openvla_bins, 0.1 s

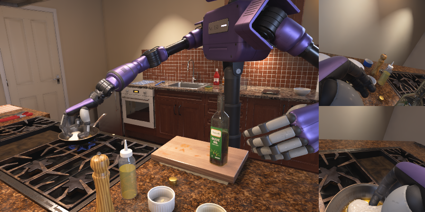R -482 179 1253, -4 100 -8, -100 -5 -5, 11, tips 29 53 197, 31 102 199, 11 79 110, -18 75 97, -39 74 88. L 348 90 783, -64 34 69, 68 -18 71, 89, tips 26 -24 218, 37 -140 219, 7 -140 219, -22 -141 212, -48 -144 191. Camera 504, -3 -97 -25

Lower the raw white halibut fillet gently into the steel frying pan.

128 128 128 128 128 128 0 128 128 128 128 128 128 128 128 128 128 128 128 128 128 128 128 128 128 128 128 128 136 128 128 128 128 128 128 128 128 128 128 128 128 128 128 128
